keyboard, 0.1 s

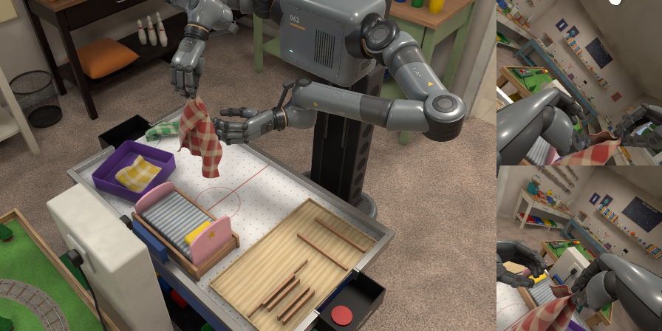R -178 687 1007, -7 98 -18, -41 -20 -89, 0, tips 15 37 125, 24 52 125, 6 54 127, -13 48 121. L -100 737 955, -94 0 34, 34 1 94, 28, tips 17 -24 123, 26 -69 125, 6 -69 125, -15 -70 121. Base. Camera 1070, -3 69 72, 100 4 0

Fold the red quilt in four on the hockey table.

L> a6 f1 w2
